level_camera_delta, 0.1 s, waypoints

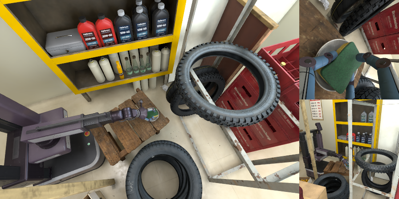R -1 1067 437, 67 68 29, 66 -37 -66, 46, tips 0 -37 147, 22 12 147, -26 19 148. Camera 1553, -2 89 46, 100 2 0

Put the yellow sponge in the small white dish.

R500498500501500499533t500487499i521512500m483506499
